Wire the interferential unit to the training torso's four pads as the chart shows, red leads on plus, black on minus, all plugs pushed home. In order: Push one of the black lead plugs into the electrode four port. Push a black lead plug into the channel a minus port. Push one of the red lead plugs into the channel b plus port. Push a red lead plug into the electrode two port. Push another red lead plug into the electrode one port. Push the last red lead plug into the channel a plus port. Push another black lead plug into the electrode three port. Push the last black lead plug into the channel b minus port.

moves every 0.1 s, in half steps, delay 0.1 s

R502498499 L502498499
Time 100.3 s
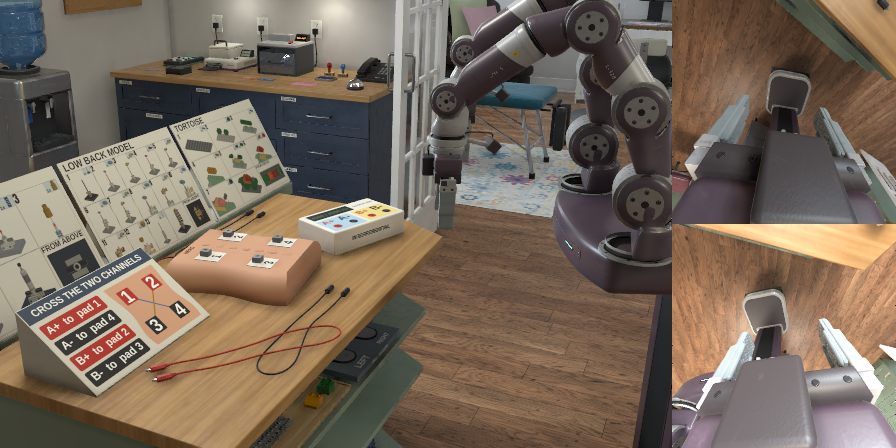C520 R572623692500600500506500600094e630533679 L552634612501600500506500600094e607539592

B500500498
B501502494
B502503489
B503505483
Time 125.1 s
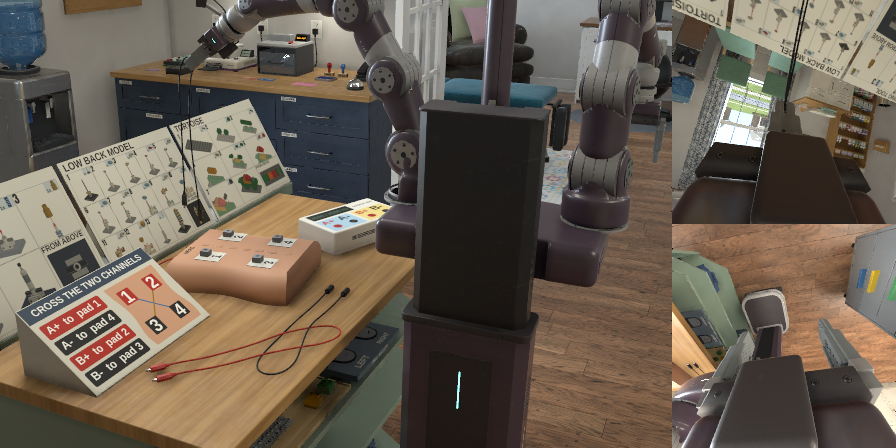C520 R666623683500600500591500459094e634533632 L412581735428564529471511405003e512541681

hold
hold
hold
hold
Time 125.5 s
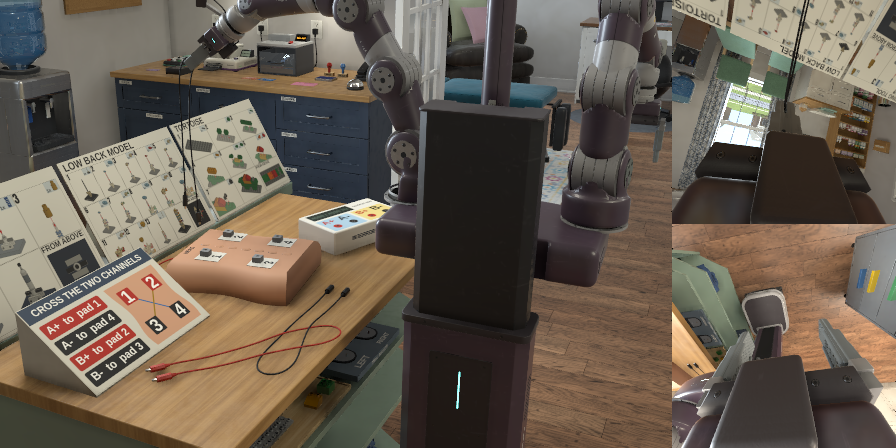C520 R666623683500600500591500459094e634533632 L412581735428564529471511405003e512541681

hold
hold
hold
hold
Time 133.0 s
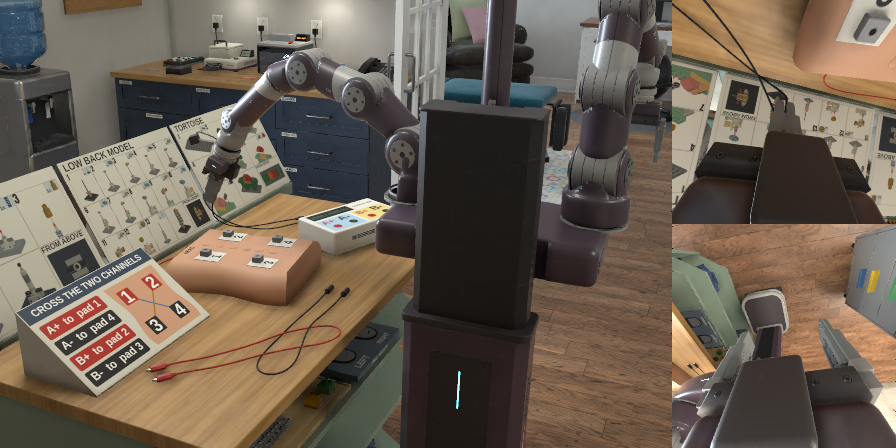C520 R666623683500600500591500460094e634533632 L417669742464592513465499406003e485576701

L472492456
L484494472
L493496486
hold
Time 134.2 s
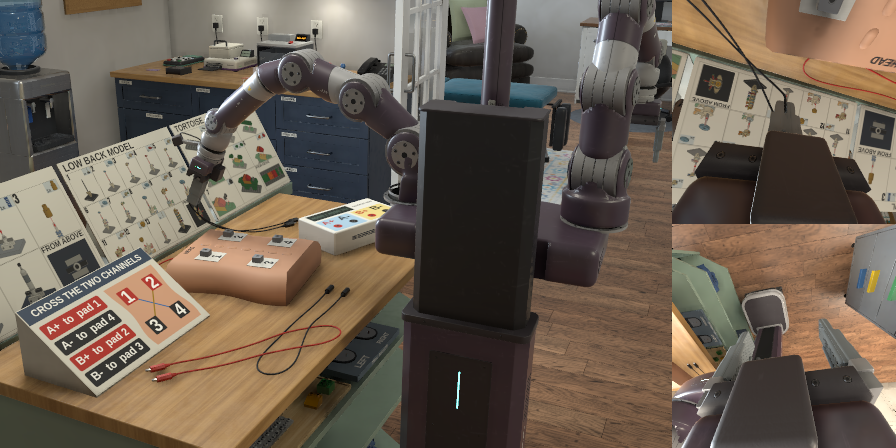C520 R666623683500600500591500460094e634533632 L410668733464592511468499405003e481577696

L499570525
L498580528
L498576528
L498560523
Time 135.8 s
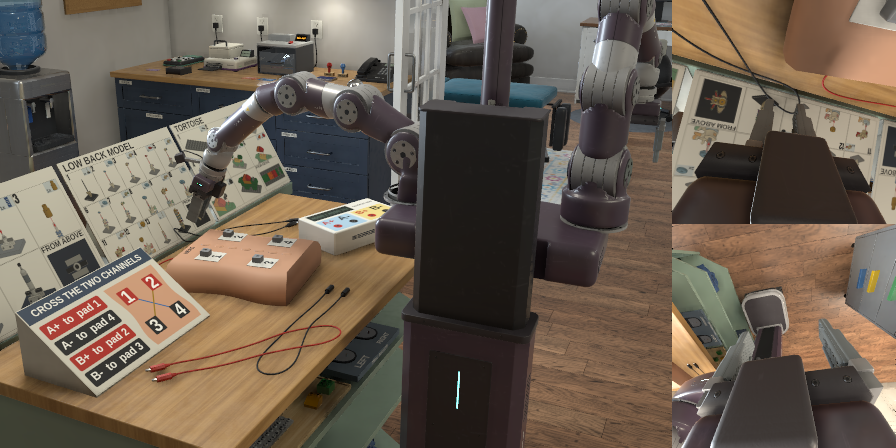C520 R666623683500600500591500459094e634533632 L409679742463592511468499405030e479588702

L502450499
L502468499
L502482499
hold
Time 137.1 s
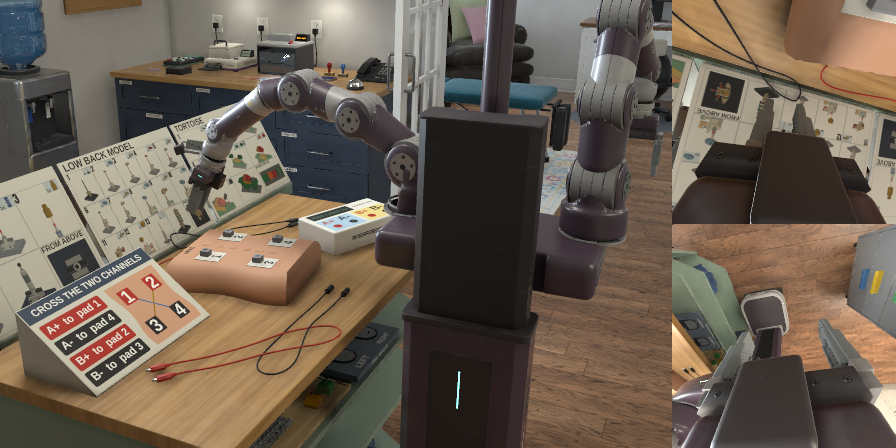C520 R666633683500600500591500460094e635540633 L409677742464593511468499405030e481588701

R502536499e500538500 L502534499e500538500
R503534496e499536498 L501530497e500538500
R503522496e497534493 L501518497e502530499
R502506499
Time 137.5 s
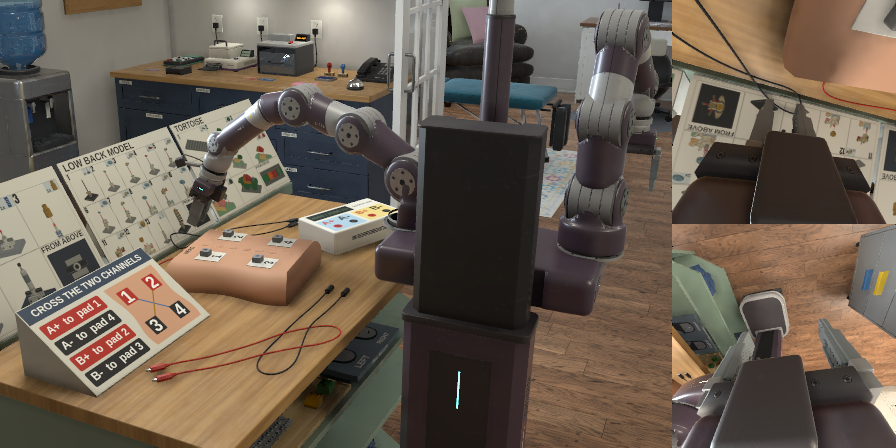C520 R666640683500600500591500459094e635548633 L409684742463592511468499405030e481596701

L502498499
hold
hold
hold
hold
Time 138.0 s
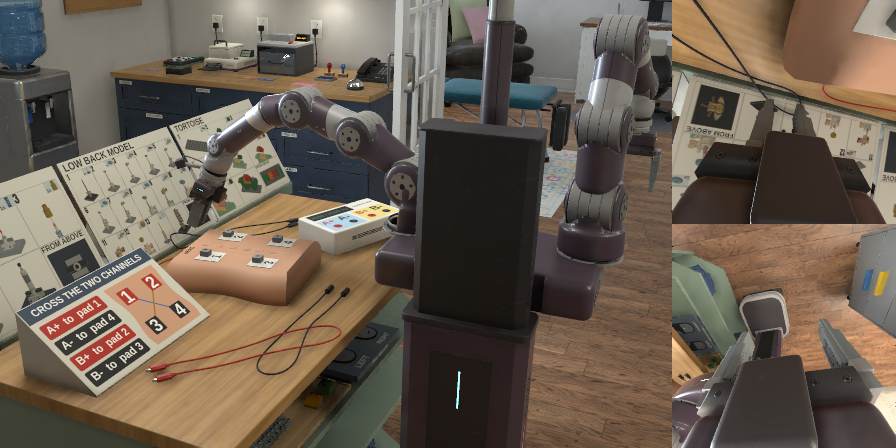C520 R666640683500600500591500459094e634551632 L409685742463592511468499405030e481598701

L496498500498502505500
L488498503497506512500
L484498512498510519500
L480496523498516528500
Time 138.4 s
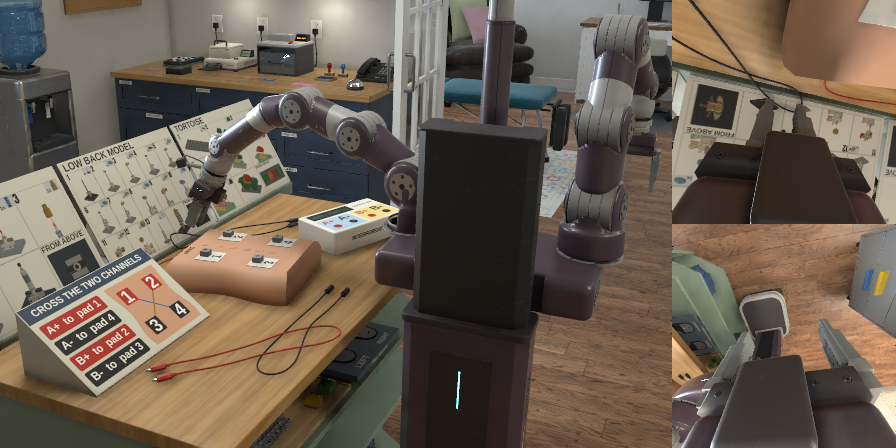C520 R666640683500600500591500459094e634551632 L407685742459590511466496406030e481598701

L481494538501526533500
L490494558503536534500
L508492581508546534500
L530488603515558531500
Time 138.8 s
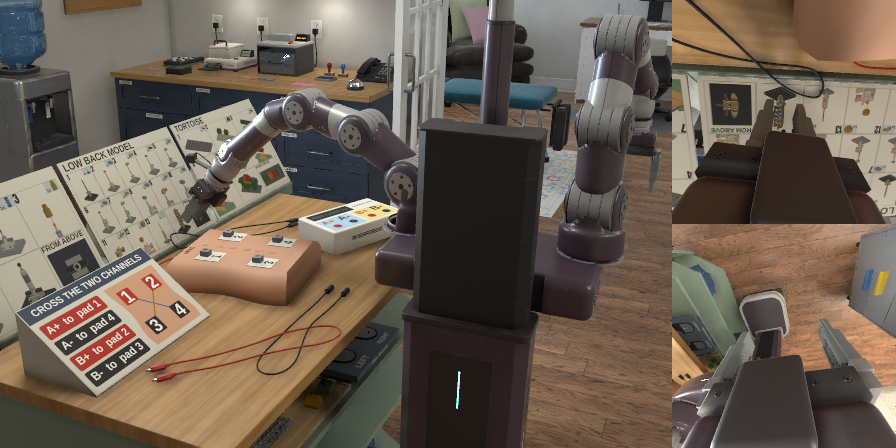C520 R666640683500600500591500459094e634551632 L404684752443579523448487415030e483599704

L556478620521570525500
L584464626527580518500e513506500
L605444620528590513500e512502492
L621430594527596505500e504494485
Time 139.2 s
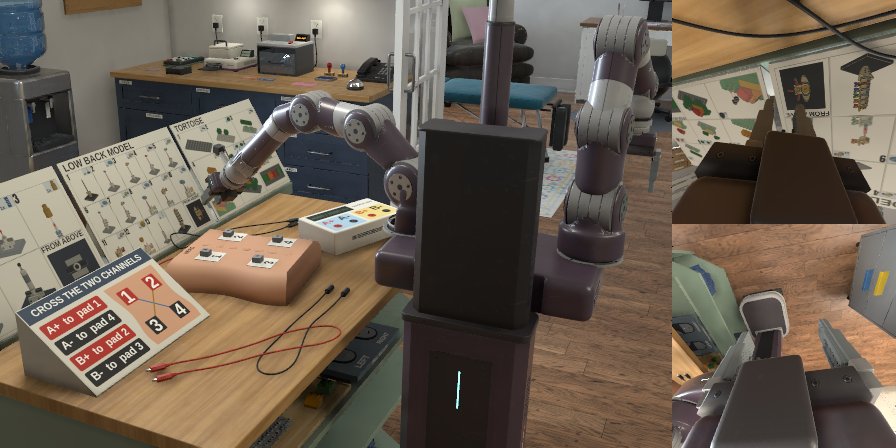C520 R666641683500600500591500459094e634551632 L417679778453563563414486450030e487601706

L625422560523594502500e498488481
Re500498500 L622430518513590498500e495490480
Re500496500 L616442486505582496500e495492480
L603454461497574493500e492492484
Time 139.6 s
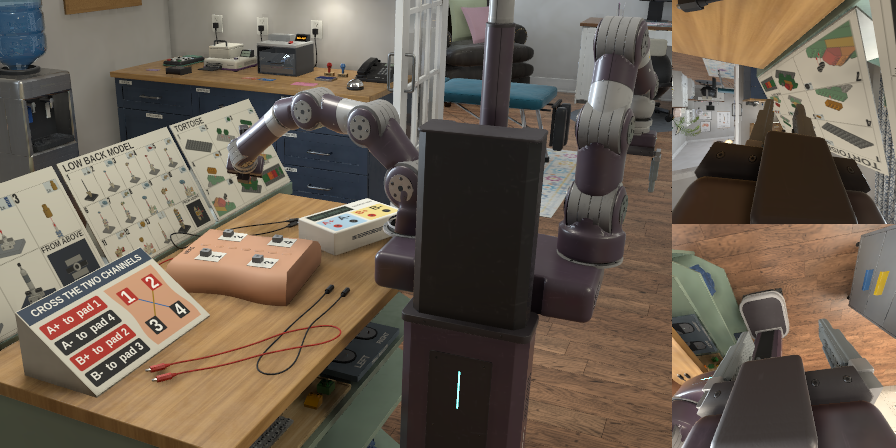C520 R666641683500600500591500459094e634551632 L443665788503553585401488511030e488599702

Re500498500 L586468445491564491500e493496486
L570478439487552491500e493498490
Re500500500 L551484444487540491500e496500491
L534488457488528495500e494500496
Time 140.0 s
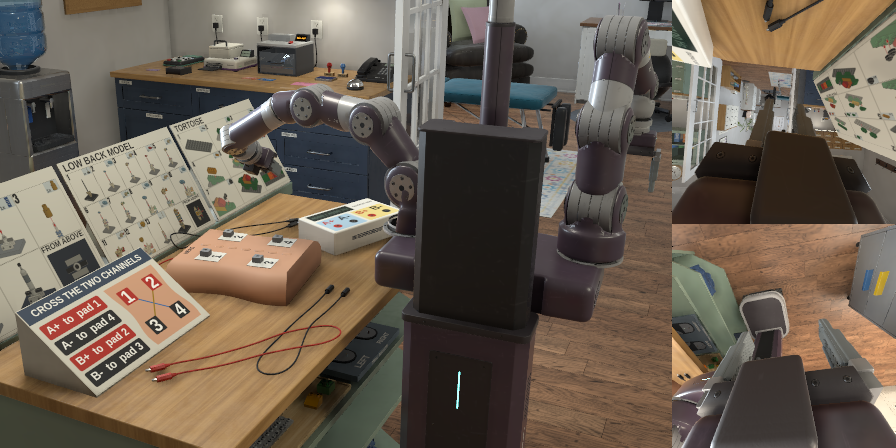C520 R666641683500600500591500459094e634551632 L460659777539557572414495550030e488596699

L521494474494516496500e495502498
Re500498500 L510496488e497506499
L503496496499502498500e498506501
hold
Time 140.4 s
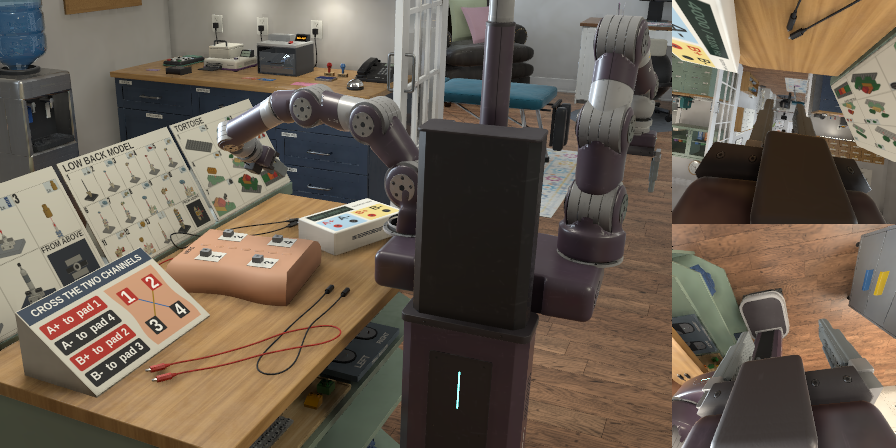C520 R666640683500600500591500459094e634551632 L463658772547559566419500559030e487596698

hold
L502524499
L502552499
L502582499
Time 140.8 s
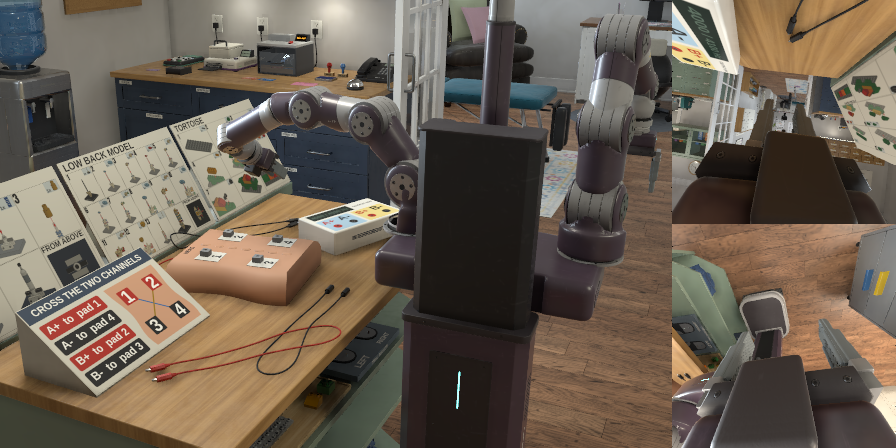C520 R666641683500600500591500459094e634551632 L463662772548559565419500559030e487597698

L501596497
L501594497
L501578497
L502556499501500502500
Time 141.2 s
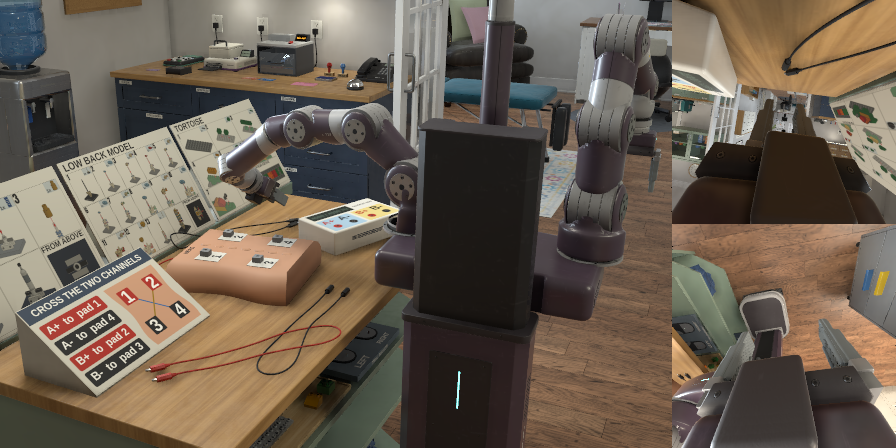C520 R666640683500600500591500460094e634551632 L463681772548559565419500559030e483609700

L502534499
L501516497
hold
hold
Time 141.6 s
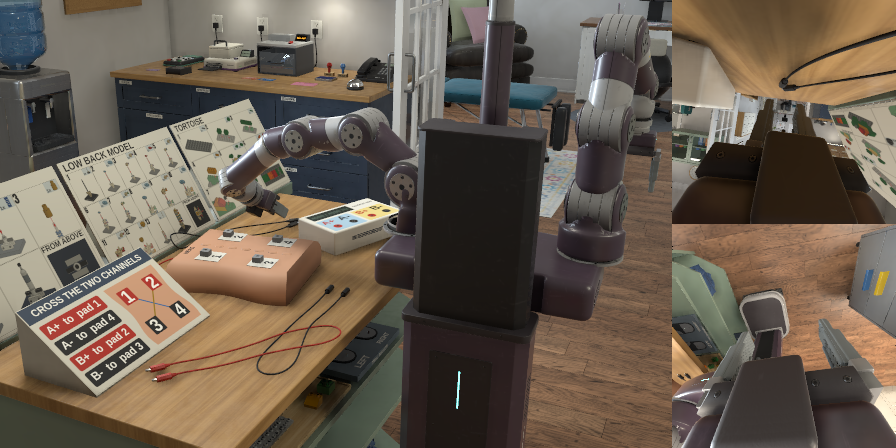C520 R666641683500600500591500459094e634551632 L463688772548559565419500559030e482615701

hold
L510504511500498500500
L519512522500494500500
L528522531500490500500
L532530533500490500500
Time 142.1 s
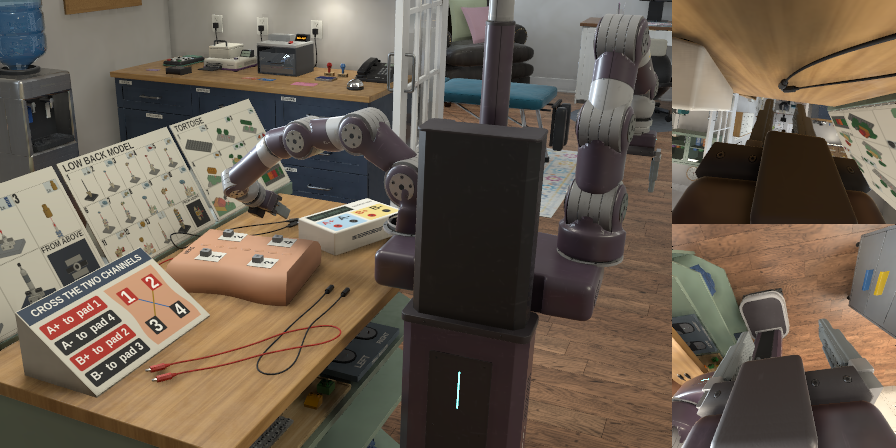C520 R666641683500600500591500459094e634551632 L465690774547559566418500558030e483616702

L527532529500492500500
L519530522500492500500
L512524512
L506516504
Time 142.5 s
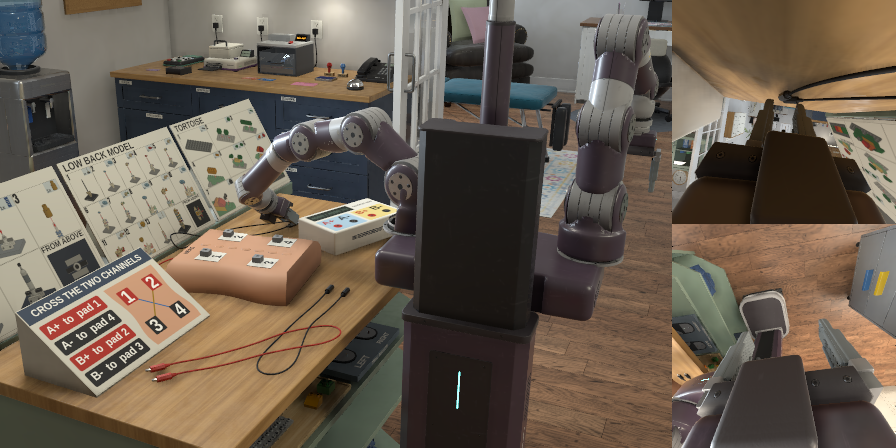C520 R666641683500600500591500460094e634551632 L471697781543559569415501552030e487618706

L503510501
L502506499
hold
hold
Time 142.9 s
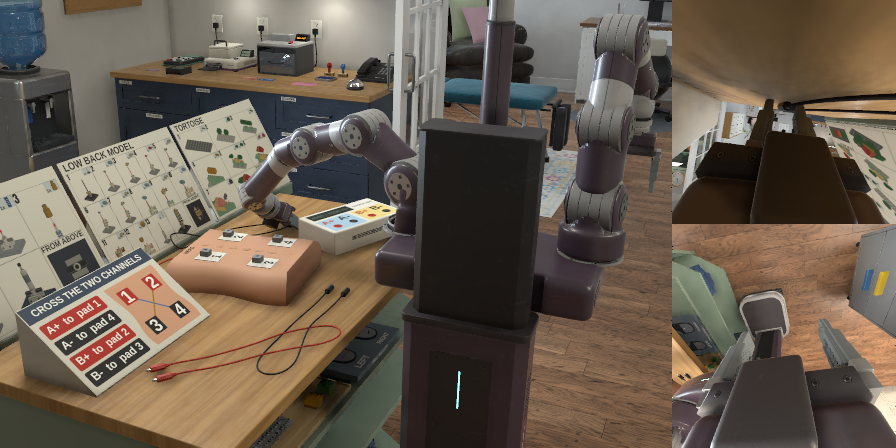C520 R666641683500600500591500460094e634551632 L471700782542559569414500552030e487621707

L502500499500498500471
hold
L500500500501500502500
L500500500
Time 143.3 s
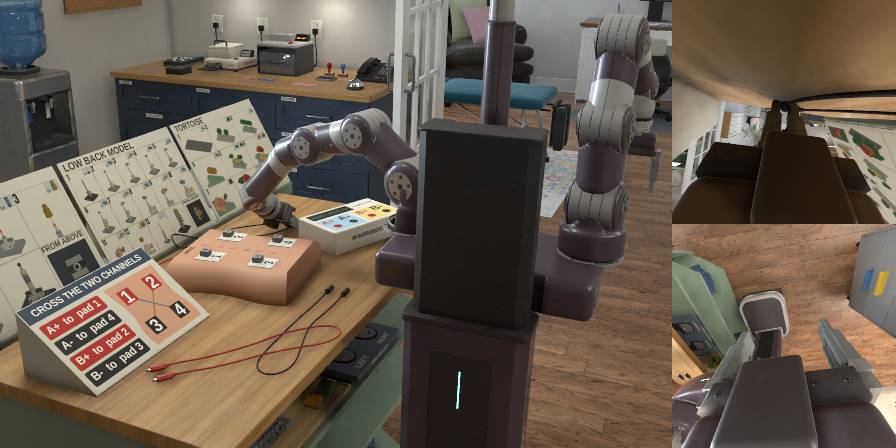C520 R666641683500600500591500459094e634551632 L471700782542559570414500551012e487621707

hold
hold
L499480485496496497500
L499460470492490493500
L497452457487480482500
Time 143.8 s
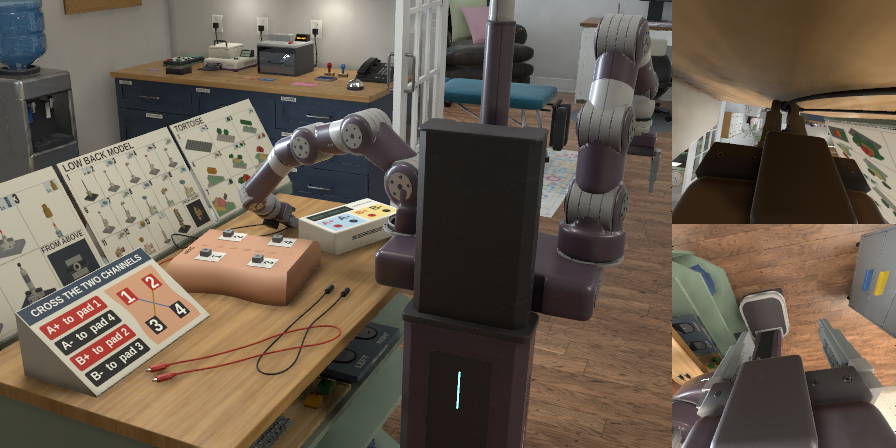C520 R666641683500600500591500459094e634551632 L471699781541559570414501550012e487619706

L498456450480472472500
L496462451475468468500
L495468453474466466500
L496474455476464465500
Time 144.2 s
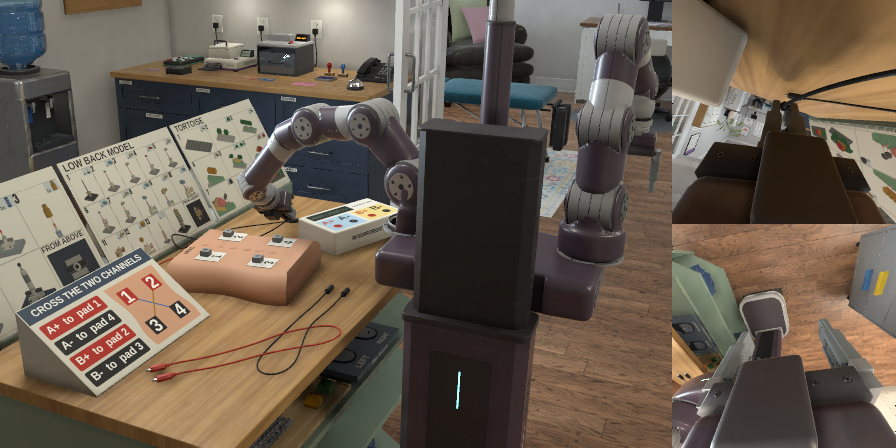C520 R666641683500600500591500459094e634551632 L470690771538561569408522531012e488606700

L497476457477464467500
L497476457477462467500
L495476458475462468500
L496478460477462467500
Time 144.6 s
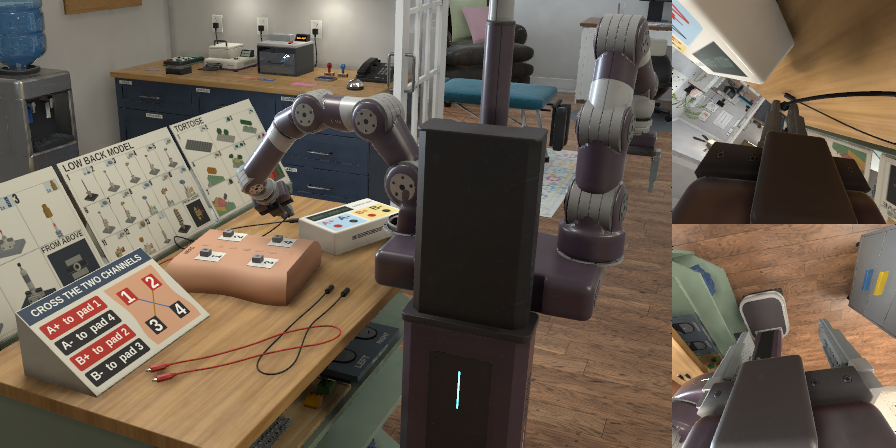C520 R666641683500600500591500459094e634551632 L469685762535564568412548500012e489598695

L496478460477462467500
L496480460479462466500
L498480459480462468500
L498480459480462468500
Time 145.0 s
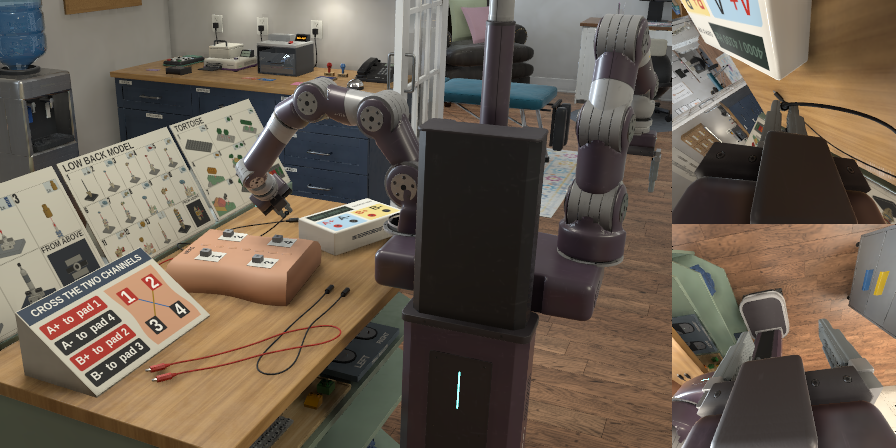C520 R666641683500600500591500459094e634551632 L468681754532568566431564467012e490591691

L499482461480462468500
L499484461480460468500
L497482462481460469500
L498482459481460469500
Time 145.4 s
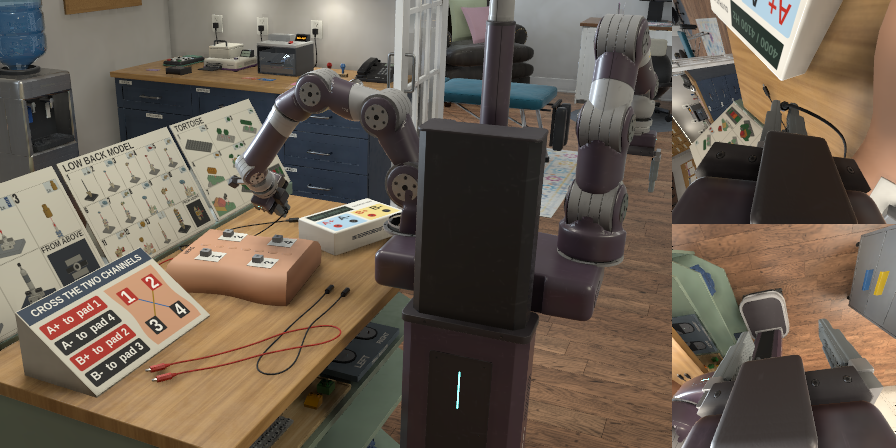C520 R666641683500600500591500459094e634551632 L467678746528570565461570441012e491585686

L498482459480460468500
L499484461482460468500
L500484460482460468500
L499484461482458468500
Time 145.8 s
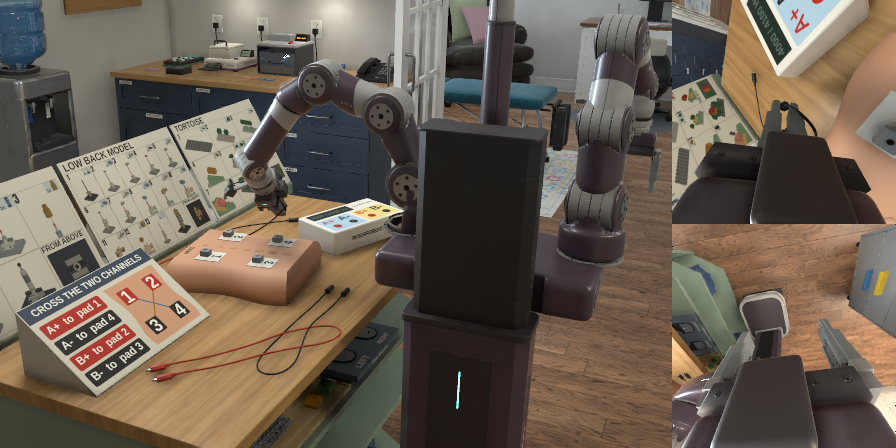C520 R666640683500600500591500459094e634551632 L466674737526573563498566425012e493579682

L499484461483458470500
L499486461483460470500
L500486460483460470500
L500486460483458470500
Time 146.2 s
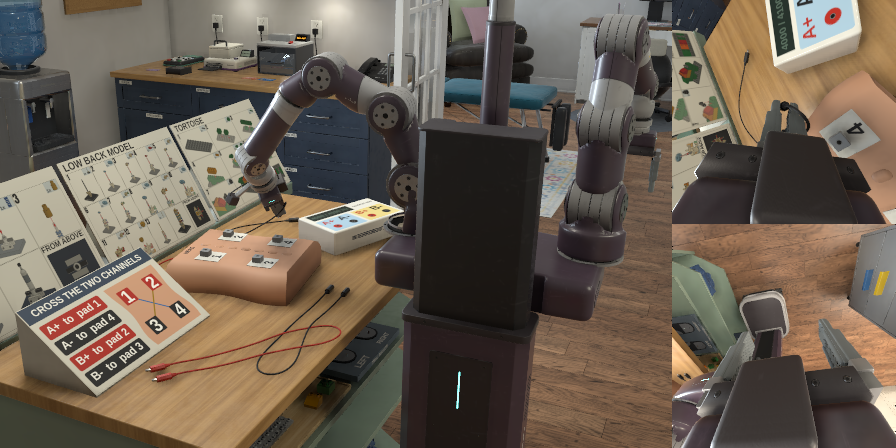C520 R666641683500600500591500459094e634551632 L465671729523576561536552422012e495575677

L501484462483458470500
L501486462485458469500
L501486462486458471500
L502486459486458471500
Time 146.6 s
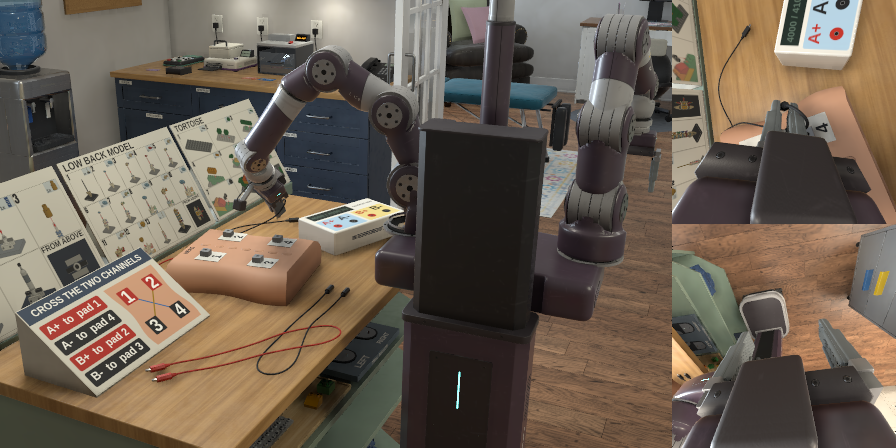C520 R666640683500600500591500459094e634551632 L465668720521578559569531434012e497571673

L500486460484458472500
L500490462486462476500
R502500499 L501492466490466478500
L503498474492476484500
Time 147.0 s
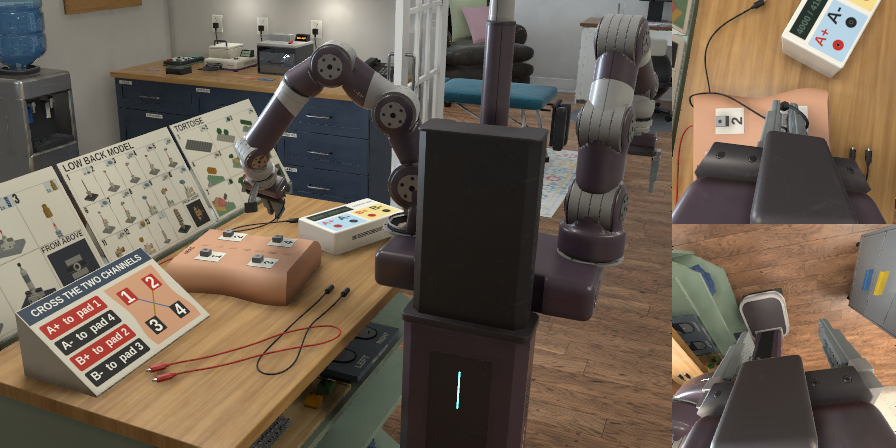C520 R666640683500600500591500459094e634551632 L464666712519580557590509457012e499567669

L502502481496486491500
L500502491498494496500
hold
hold
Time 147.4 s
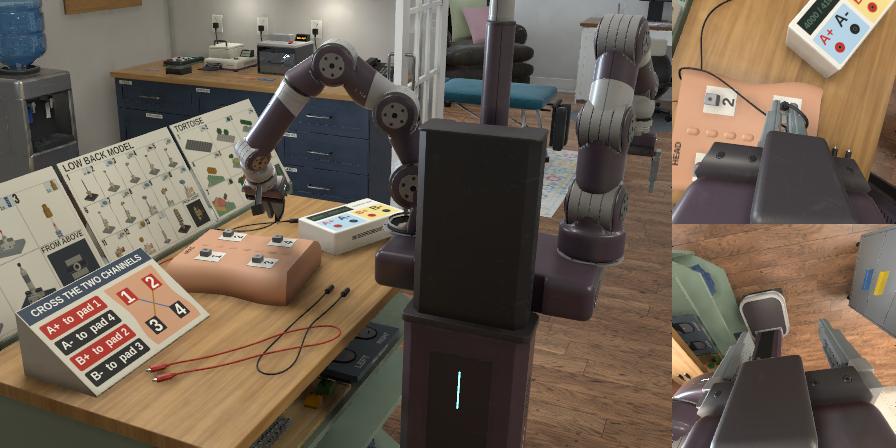C520 R666641683500600500591500459094e634551632 L465666708518581556595500469012e499567667

L502498499
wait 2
L502506499
L502516499
L500522500
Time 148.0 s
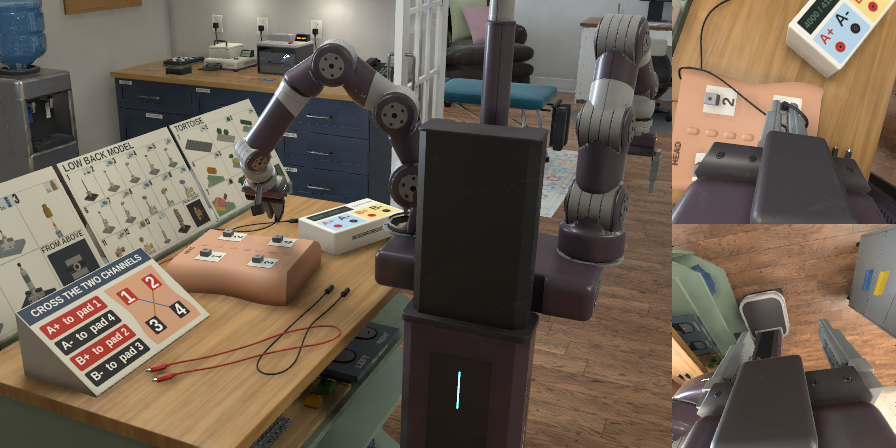C520 R666641683500600500591500459094e634551632 L465667708518581556595500469012e499567668

L500524500
L502520499
L502514499
L502510499
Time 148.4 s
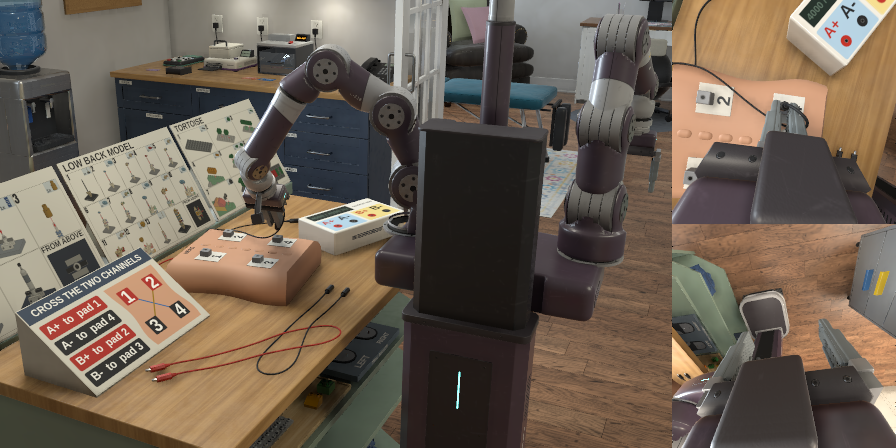C520 R666641683500600500591500459094e634551632 L464672708518581556595500469012e496570668

L502510499
L502510499
L502508499
hold
